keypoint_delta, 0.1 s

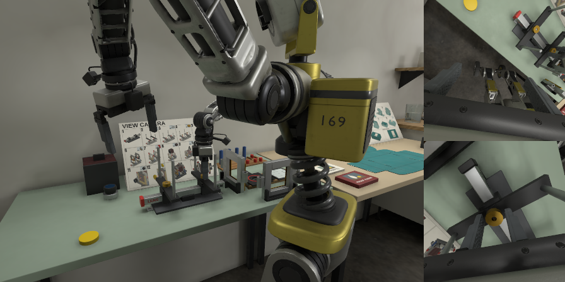R -30 353 883, 0 100 0, 15 0 -99, 37. L -185 129 559, 4 97 26, 59 -23 77, 110. Base. Camera 450, 0 24 97, 100 1 0

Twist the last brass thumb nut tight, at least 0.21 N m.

R500500500501500494499500507 L500500500 B500500500
